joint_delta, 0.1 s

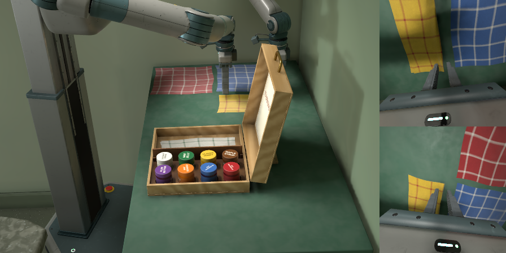R joints 70 -13 -108 72 -106 72 -102, 486 207 837, 0 0 -100, -23 97 0, 27. L joints 78 30 -113 72 88 -59 58, 678 247 837, 0 0 -100, -22 97 0, 27. Torso joints 847. Base. Camera 811 -1515 1751, -23 82 -52, 97 24 -5

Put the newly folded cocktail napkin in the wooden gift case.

R490501494489495491493500 L487492502483499506494497 B500500500
